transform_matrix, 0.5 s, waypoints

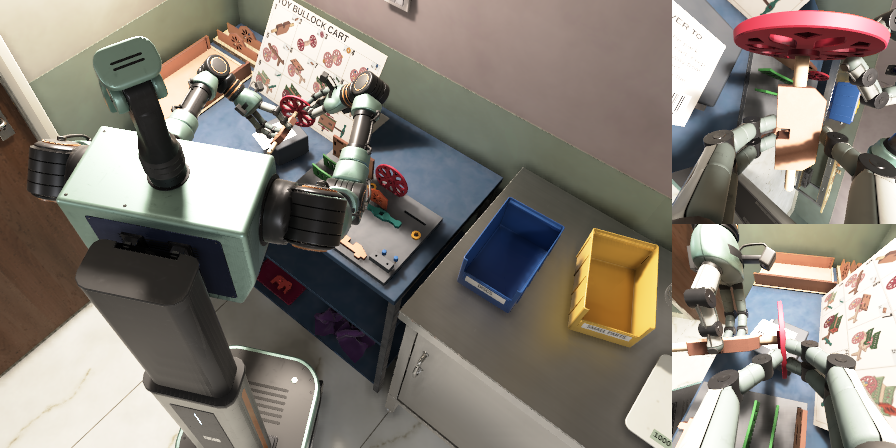R 659 -77 225, 24 73 -64, 96 -27 5, 0, tips 0 -9 145, 12 8 146, -12 8 146. L 592 0 181, -17 -78 -61, -13 -59 79, 42, tips 0 45 146, 12 -14 146, -12 -14 146. Base. Camera -459 -390 1367, 54 12 -83, 21 -98 0
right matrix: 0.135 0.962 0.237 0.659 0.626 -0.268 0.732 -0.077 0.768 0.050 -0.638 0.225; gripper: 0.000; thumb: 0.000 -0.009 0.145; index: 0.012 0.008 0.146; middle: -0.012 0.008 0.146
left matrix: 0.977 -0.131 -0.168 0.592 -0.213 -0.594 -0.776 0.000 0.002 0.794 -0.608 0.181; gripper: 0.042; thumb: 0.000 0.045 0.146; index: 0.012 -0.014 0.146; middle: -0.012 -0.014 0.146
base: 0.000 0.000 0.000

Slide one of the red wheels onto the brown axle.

right matrix: 0.135 0.962 0.237 0.638 0.625 -0.268 0.733 -0.074 0.769 0.050 -0.638 0.225; thumb: 0.000 0.011 0.133; index: 0.012 -0.008 0.139; middle: -0.012 -0.008 0.139
left matrix: 0.977 -0.131 -0.168 0.592 -0.213 -0.595 -0.775 0.000 0.002 0.793 -0.609 0.181; gripper: 0.027; thumb: 0.000 0.021 0.142; index: 0.012 0.002 0.139; middle: -0.012 0.002 0.139
